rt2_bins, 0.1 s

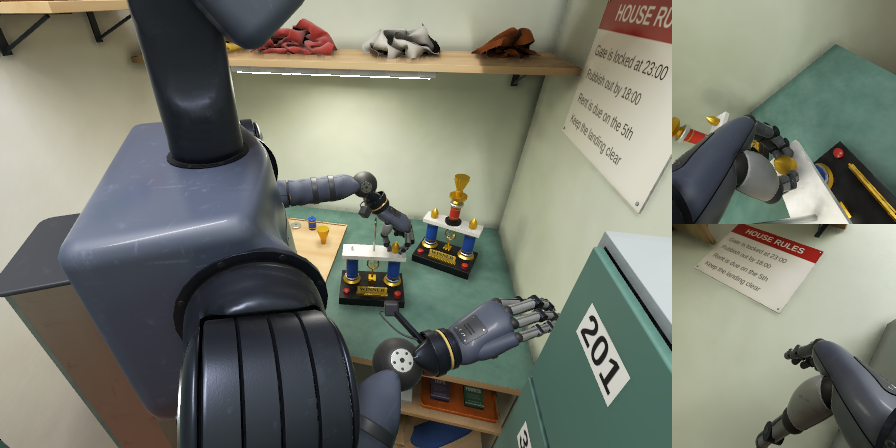R 468 -83 1139, 84 -2 -54, 53 -2 84, 96, tips 15 -12 123, 21 106 124, 4 106 125, -13 107 122, -28 104 102. L 481 377 968, 0 0 -100, -87 50 0, 17, tips 17 -31 123, 23 -62 124, 6 -64 124, -10 -40 64, -21 -39 58. Base. Camera 78 -361 1602, 24 80 -55, 96 -29 -1

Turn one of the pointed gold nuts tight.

0 128 128 128 128 128 128 0 128 128 128 128 128 128 128 128 128 128 128 128 128 128 128 128 128 128 128 128 93 253 128 128 128 128 128 128 128 128 128 128 128 128 128 129 127 128 128 128
